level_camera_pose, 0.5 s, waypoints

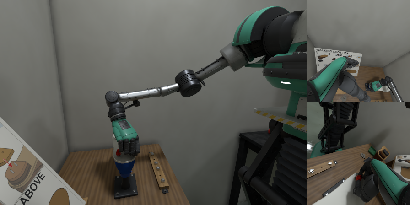R -81 327 499, 0 100 1, 64 1 -77, 5, tips 17 32 106, 18 61 107, 6 43 73, -10 40 65, -21 39 58. L -38 -151 228, -13 68 72, 85 -29 43, 96, tips 15 12 123, 21 -106 124, 4 -106 125, -13 -107 122, -28 -104 102. Base. Camera 494, 1 24 97, 100 -2 0
R480582375500600501564501423005t500500500i500500500m500500500r500500500l500500500 L491462307487568572585471543096t500500500i500500500m500500500r500500500l500500500 B500500500

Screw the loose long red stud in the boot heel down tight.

R480582376501600501458501409000t501507497i502492496m501500494r500500495l501500496
